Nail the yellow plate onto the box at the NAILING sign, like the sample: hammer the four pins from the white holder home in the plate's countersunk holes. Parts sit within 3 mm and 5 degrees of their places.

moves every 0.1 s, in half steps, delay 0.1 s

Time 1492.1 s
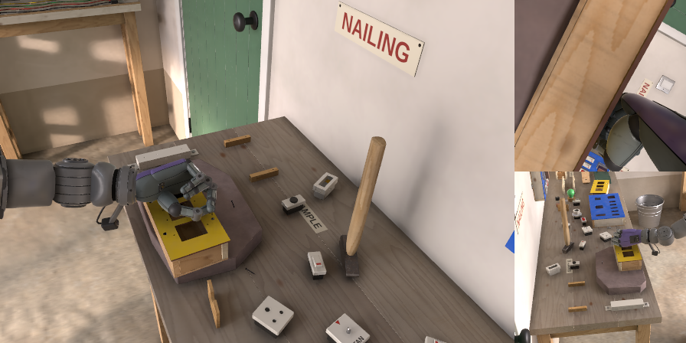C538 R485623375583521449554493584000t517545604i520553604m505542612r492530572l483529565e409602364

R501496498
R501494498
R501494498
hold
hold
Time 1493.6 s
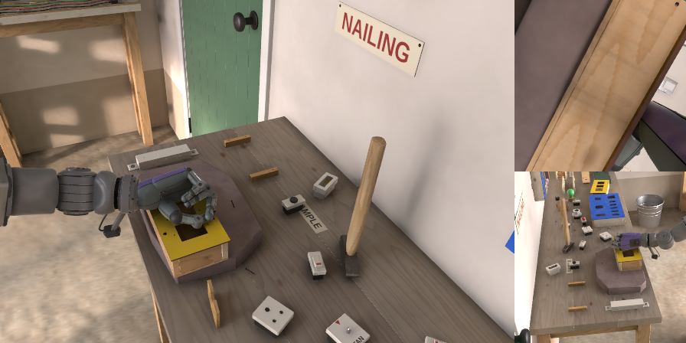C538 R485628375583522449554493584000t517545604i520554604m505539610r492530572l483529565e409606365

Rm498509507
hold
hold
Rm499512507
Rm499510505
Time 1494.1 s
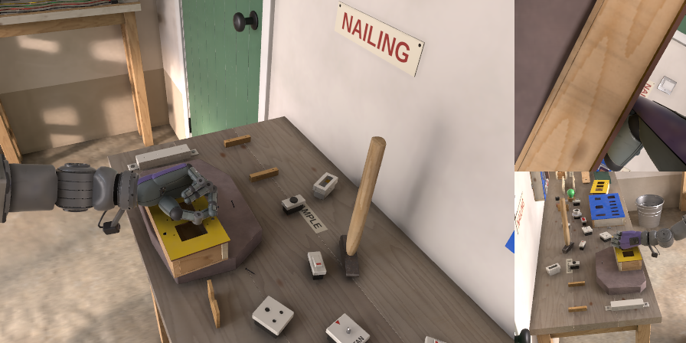C538 R485626375583522449554493584000t517545603i519555605m505544614r492530572l483529565e409604365

Rm500510504
Rm501510504
Rm501511505
Rm502513506
Rm500510503
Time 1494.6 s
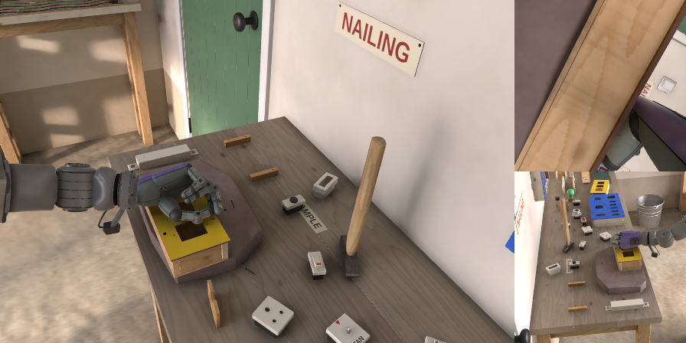C538 R485626375583521449554493584000t517546603i520554604m505555620r492530572l483529565e409604365

Rm499508501
Rm499507500
Rm500508500
Rm500509501
Rm500509501
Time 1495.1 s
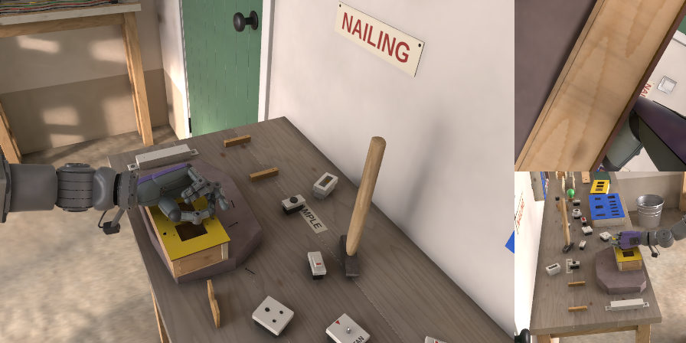C538 R485626375583521449554493584002t517545604i520554604m504568623r492530572l483529565e409604365

Rm500510500
Rm500509500
Rm500509500
Rm500506500
hold
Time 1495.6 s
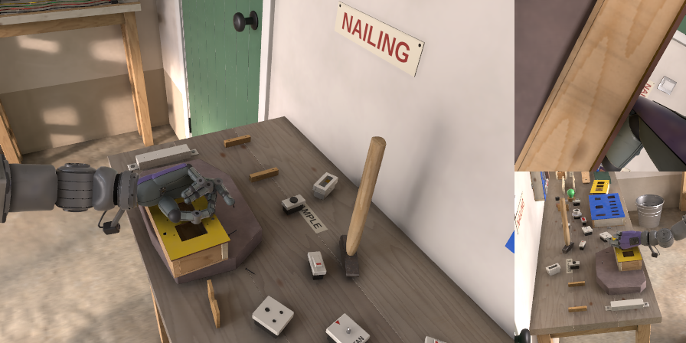C538 R485626375583521449554493584009t517545604i519554604m504583623r492530572l483529565e409604365

hold
hold
R498486499t500497501i500500499m502455473r499501506l500502504
R496474499t500494500i500504499m502450464
R484458502t500493499i499507500r499501504l500502503
R470448506t500493501r500501502
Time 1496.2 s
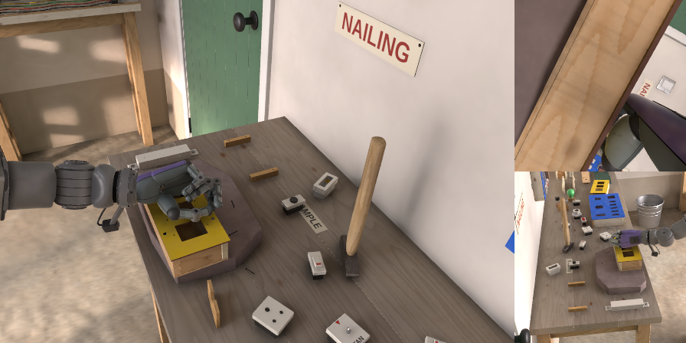C538 R485624375583522449554493584000t516542604i519556604m505548605r491531576l482530568e409602364

R460458510t499495501l500501501
R471476507i500501500
Rt501499500m500500499l500501501
Rl500501501
Rl500501501
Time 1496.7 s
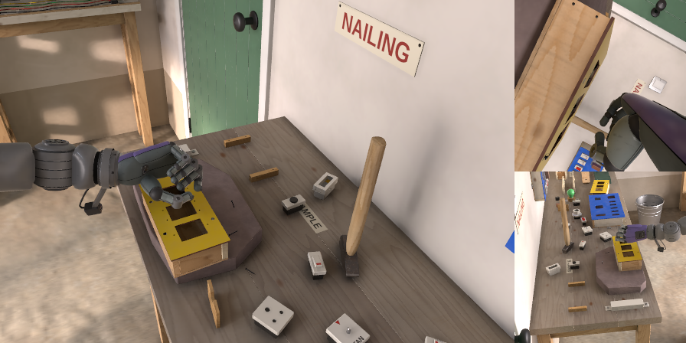C538 R479616377583522449554493584000t517535604i519561604m506536587r491532578l482531569e403596365

Rl500501501
hold
R503494499503502502500
R508484498509504508500
R514474497516506515500
R520464494522510521500
R525458495527512525500
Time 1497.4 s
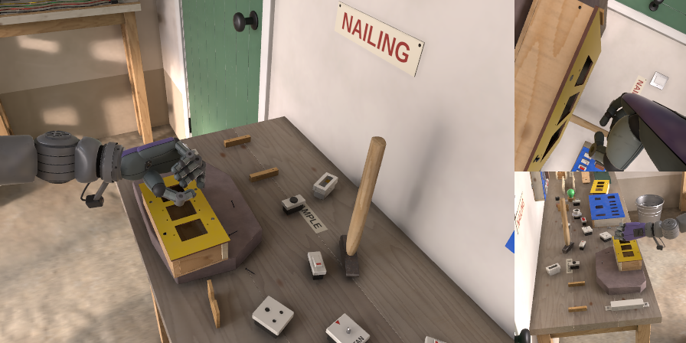C538 R480614377581529448556492582000t517535604i519561604m506536587r491532578l482532570e405592366

R524456497528512526500
R518462498530512527500
R510470499529510529500
R501480503529510529500
R491488503527512528500
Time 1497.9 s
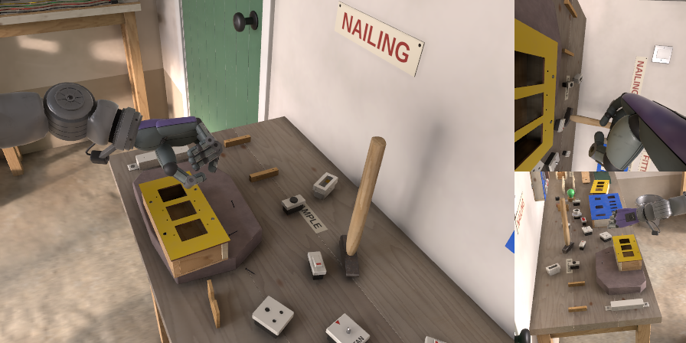C538 R485606377566557451566487574000t517535604i519561604m506536587r491532578l482532570e413575366

R482494505527512528500
R480498506529512529500
R478500505530512527500
R481500504530512527500
R479502503527512528500
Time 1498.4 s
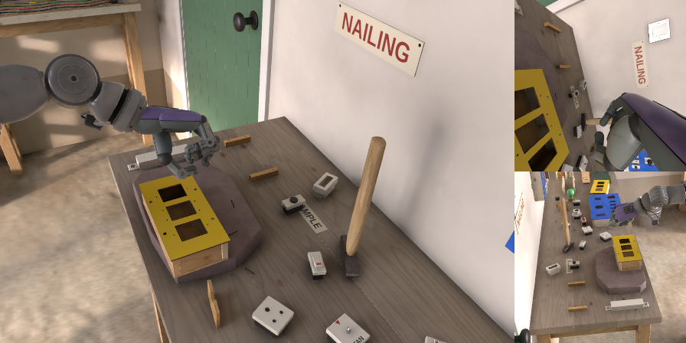C538 R480605379545581463576487563000t517535604i519561604m506536587r491532578l482532570e417566365

R481502504527512528500
R479502503527512528500
R479502503527512528500
R480502501527512528500
R482502502529512529500
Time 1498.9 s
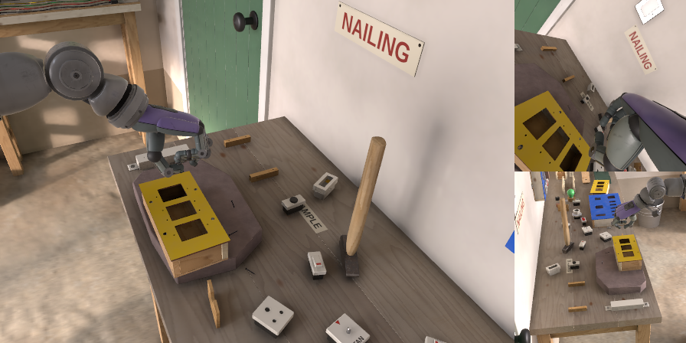C538 R474607381521596480585492553000t517535604i519561604m506536587r491532578l482532570e420561361

R482502502527510525500
R484502502520508520500
R490500501513506513500
R496500499507504507500
hold
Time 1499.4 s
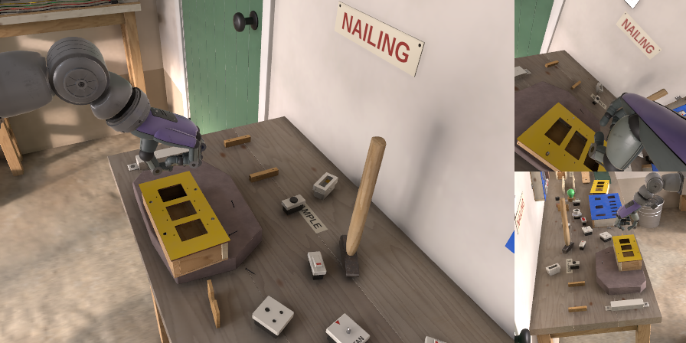C538 R470608382501600499589499545000t517535604i519561604m506536587r491532578l482532570e423559357

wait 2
Rt500499502i499503502m500500501
Rt500487512i498516505m499506508r499502505l500501502
Rt500460518i497543506m498539527r497520526l498508516
Rt499440506i501559497m498574523r494559536l491536532
Rt496444491i502548492m499583506r496584521l487573519
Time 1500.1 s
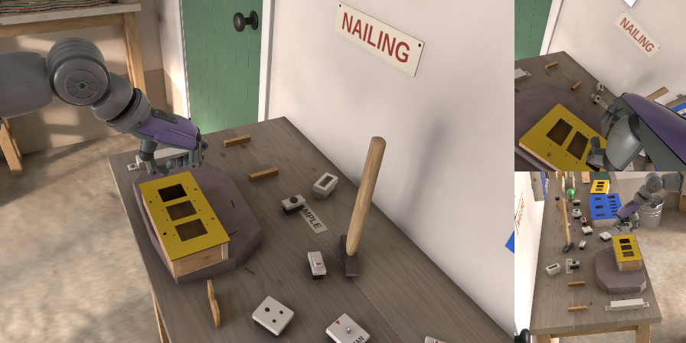C538 R470608382501600500590500544026t518521617i517578610m505546598r490535587l481534575e423559357

Rt495464483i503529488m500559491r499576499l487578495
Rt499485487i503513492l495557477
Rt501495494m500510494l500523483
Rt501498498m500504498r501510493l501508491
Rt500503502i501496504m500498503r500499502l503496505
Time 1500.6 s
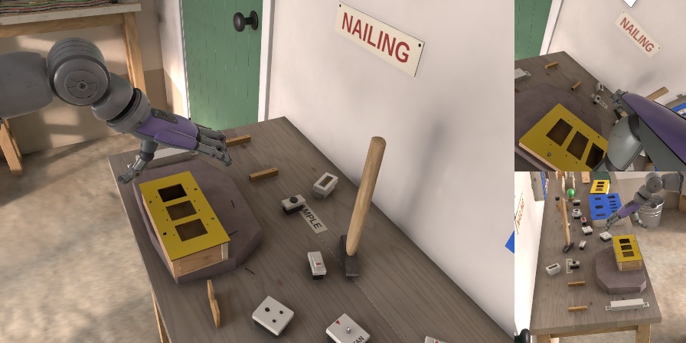C538 R470608382501600500590500544093t515464605i520630599m504630604r487626604l468620582e423559357

Rt500507504i501492507m500493507r500494506l503492509
Rt500509508i500489510m500490510r500488510l503491509
Rt500511508i500489509m500489509r500495504l501497503
Rt500508507i500498501m500499500r500497502
Rt501512507i500494503m500496501r500497502l500499501
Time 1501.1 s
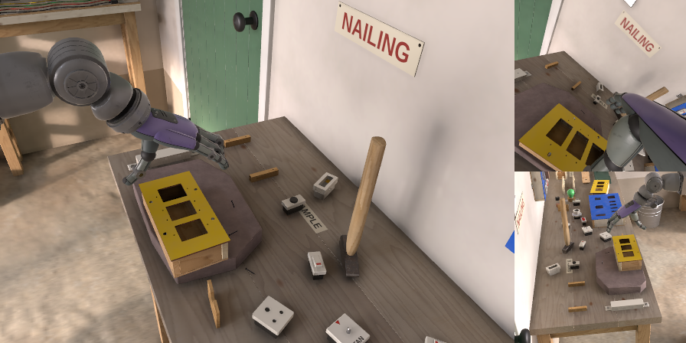C538 R470608382501600500590500544093t515472612i521620609m504621613r488620610l471613590e423559357

Rt500499500i500497502m500497502
Rt500500499
Rt500499498i500501500m500500501
Rt500509503i500495502m500498500
Rt500499500i500499501m500499501
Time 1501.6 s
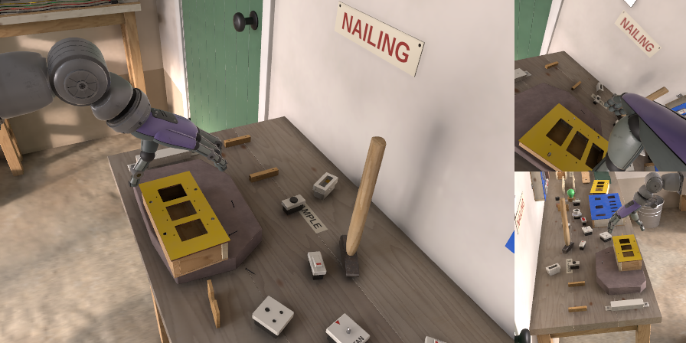C538 R470608382501600500590500544093t515478616i521616611m504617615r488617612l471612590e423559357

Rt500498499m500499501
Ri500502499
hold
hold
hold
R498508499
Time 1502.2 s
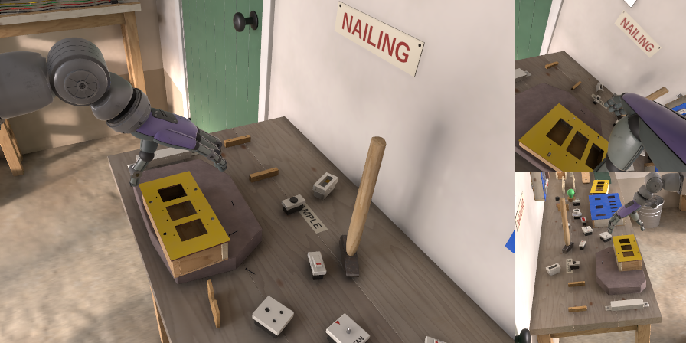C538 R470608382501600500590500544093t515478616i521615612m504617616r488617612l471612590e423559357

R498520499
R499540497
R499556497
R499566497
R499564497
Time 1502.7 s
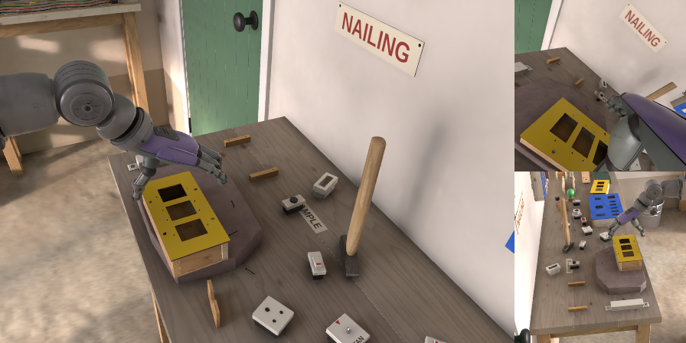C538 R470617382500600500590500544093t515478616i521615612m504617616r488617612l471612590e423565357

R499556497
R498546499
R498540499
R498534499
R499528497
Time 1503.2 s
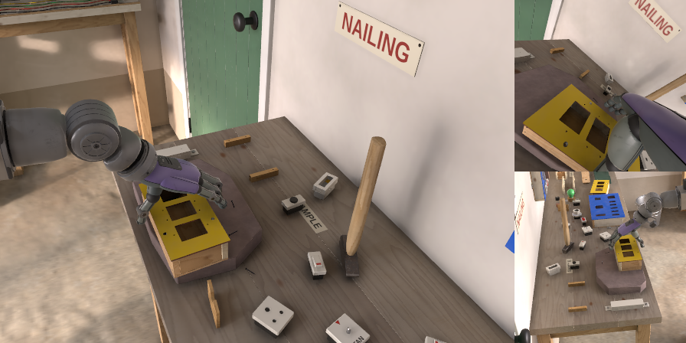C538 R469630382500600500590500544093t515478616i521615612m504617616r488617612l471612590e423577357

R499520497
R499512497
hold
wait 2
Rt500503502i500498502m500497502r500497502l500497503
Rt500505502i500496503m500495503r500496503l500495504
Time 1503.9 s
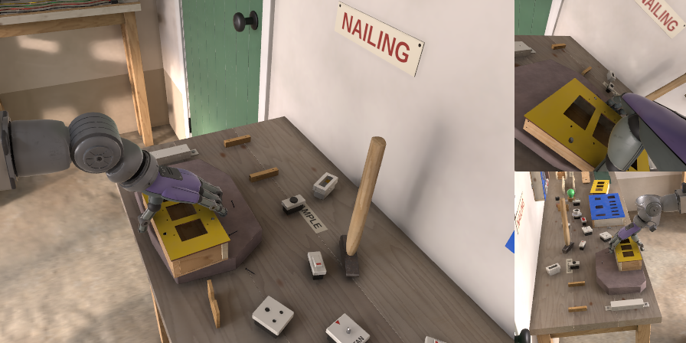C538 R469634382501600500590500544093t515478616i521615612m504617616r488617612l471612590e423581356

Ri500496503m500495503r500496503
Rt500503501i500494503m500495503r500495503l500495503
Ri500494503m500496503r500494503l500495504
R498500499t500501501i500499500m500496503r500494503
Rt500502502m500495503l500496503
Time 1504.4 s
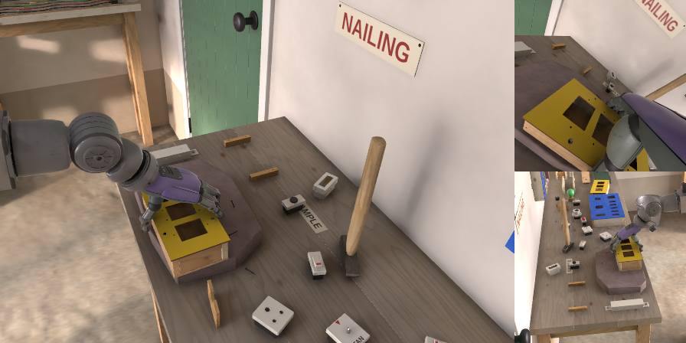C538 R470634382501600500590500544093t515484618i521609616m504610620r488611616l471605596e423580357

Rt500503502i500502499m500495502r500501499l501496502
Rt500504502i500502499m500494501r500502499l501496502
Rt500499499m500495500l500501500
Rm500496500r500502499l500503498
Rm500495500
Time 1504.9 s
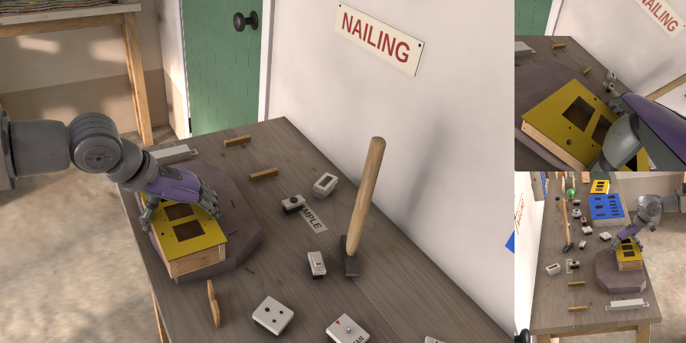C538 R469634382501600500590500544093t515486620i521611615m504602623r488610617l472601599e423581357

Ri500501500m500495500
Rm500495500
Rt500507502i500498501m500499500l500498501
Rt501521504i500491503m500496501r500499501
Rt501532504i500485504m500492501r500497501
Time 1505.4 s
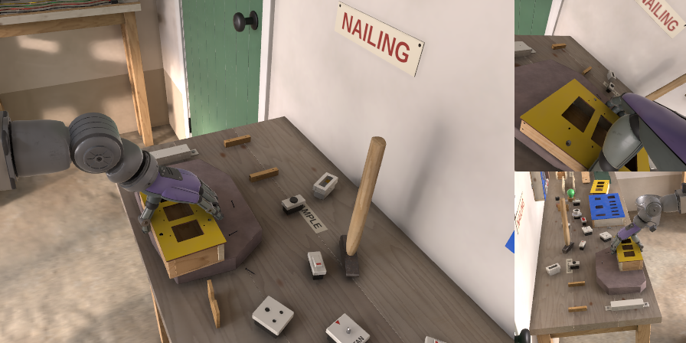C538 R469634382500600500590500544093t515487620i521611615m504598623r488611616l472603598e423581357

Rt501530503i500486504m500488501r500496502
Rt500528502i499487503m500483500r500496502l500501500
Rr500498501
Rr500497501
Rr500496501l500498501
hold
Rt499527501i500488503r500498501
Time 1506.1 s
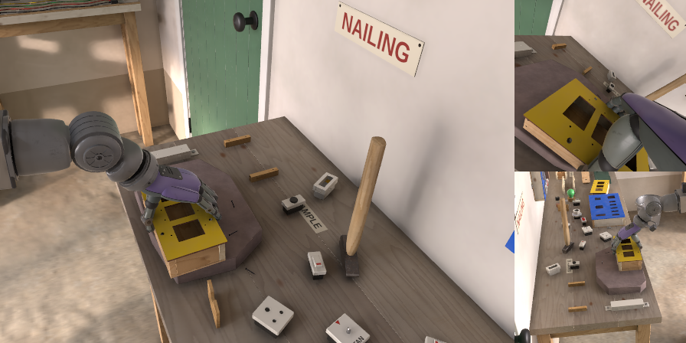C538 R469634382500600499590500544093t516493622i521605616m504599623r488607618l472602598e423580357

Rm501482500r500499500l500501500
R501500498501500498500
Rt498526501i500487504r500497501
Rr500499501l500498501
hold
Rt497526501i500485504r501497501
Rr501495502l500501500
hold
Rt496526501r500496501
Rt496525500r500495502l500498501
hold
